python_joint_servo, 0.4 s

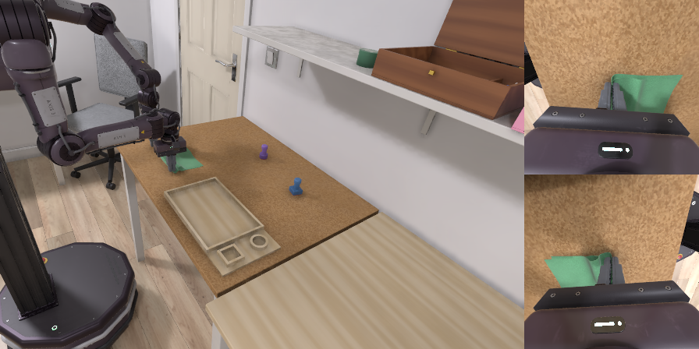R joints 1 0 -16 89 -10 -88 -62, 442 -110 17, 2 0 -100, -100 4 -2, 2. L joints 78 21 -123 82 -51 -8 60, 451 108 17, 2 -1 -100, 100 -4 2, 3. Torso joints 828. Base. Camera 51 -1122 709, 54 64 -54, 80 -58 11
right.servo_j([0.013, 0.005, -0.277, 1.555, -0.171, -1.544, -1.086])
right.gripper.move(0.002)
left.servo_j([1.357, 0.359, -2.138, 1.437, -0.893, -0.137, 1.051])
left.gripper.move(0.003)
torso.move(0.828)
base.move(0.000, 0.000, 0.000)

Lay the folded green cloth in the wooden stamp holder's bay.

right.servo_j([0.005, 0.008, -0.275, 1.573, -0.175, -1.544, -1.088])
right.gripper.move(0.000)
left.servo_j([1.362, 0.365, -2.136, 1.456, -0.897, -0.153, 1.064])
left.gripper.move(0.000)
